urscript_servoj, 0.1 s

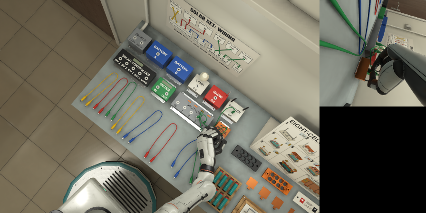R joints 23 35 108 -50 -68 -19, 781 -101 53, 92 -12 -37, 16 98 9, 0, tips 23 54 155, 26 77 157, 9 62 91, -14 60 81, -31 58 74. Torso joints 431. Base. Camera 496 43 1404, 12 11 -99, 72 -70 1
servoj([0.4096, 0.6138, 1.8883, -0.8724, -1.1824, -0.3315])
rq_move(255)
set_thumb([0.023, 0.054, 0.155])
set_index([0.026, 0.077, 0.157])
set_middle([0.009, 0.062, 0.091])
set_ring([-0.014, 0.060, 0.081])
set_little([-0.031, 0.058, 0.074])
set_torso([0.431])
set_base([0.000, 0.000, 0.0000])

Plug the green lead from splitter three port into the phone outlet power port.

servoj([0.4083, 0.6172, 1.8896, -0.8676, -1.1860, -0.3336])
rq_move(243)
set_thumb([0.024, 0.045, 0.155])
set_index([0.024, 0.088, 0.157])
set_middle([0.008, 0.061, 0.104])
set_ring([-0.014, 0.058, 0.088])
set_little([-0.030, 0.056, 0.080])
set_base([0.000, 0.000, 0.0002])
